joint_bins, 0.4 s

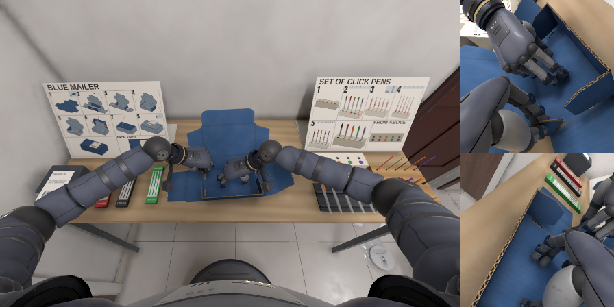R joints 46 30 -75 90 76 -50 -45, 448 -14 17, 5 2 -100, -3 100 2, 54, tips 12 11 124, 24 81 126, 6 80 125, -10 40 66, -22 39 60. L joints 34 40 -56 102 61 -52 -42, 487 101 58, 26 3 -97, -14 99 -1, 0, tips 13 -39 124, 24 -51 125, 7 -52 124, -10 -42 56, -22 -42 51. Torso joints 769. Base. Head 0 54. Camera 116 -1 671, 59 0 -81, 0 -100 0

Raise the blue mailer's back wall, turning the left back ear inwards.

128 128 128 128 128 128 128 170 129 130 128 128 128 128 128 128 128 128 128 128 128 128 128 124 130 127 132 122 131 129 0 128 128 128 128 128 128 128 128 128 128 128 128 128 128 128 128 128 128 128 128 128
